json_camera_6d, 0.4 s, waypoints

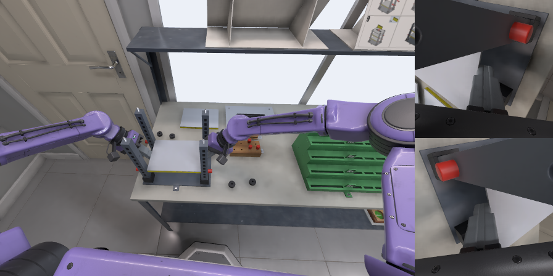R -14 73 655, -57 50 65, -82 -37 -43, 0. L -232 68 660, 57 53 63, -82 34 46, 0. Base. Head 6 52. Camera 650, 0 -62 -78
{"right": {"position": [-0.014, 0.073, 0.655], "rotation": [-0.027, 0.782, -0.622, -0.819, -0.374, -0.435], "gripper": 0.000}, "left": {"position": [-0.232, 0.068, 0.660], "rotation": [-0.032, 0.780, -0.625, -0.822, 0.335, 0.461], "gripper": 0.000}, "base": [0.000, 0.000, 0.000], "head": [0.100, 0.900]}

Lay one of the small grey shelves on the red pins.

{"right": {"position": [-0.014, 0.074, 0.657], "rotation": [-0.026, 0.784, -0.621, -0.818, -0.373, -0.437], "gripper": 0.000}, "left": {"position": [-0.231, 0.068, 0.661], "rotation": [-0.031, 0.781, -0.624, -0.820, 0.337, 0.462], "gripper": 0.000}, "base": [0.000, 0.000, 0.000], "head": [0.100, 0.899]}
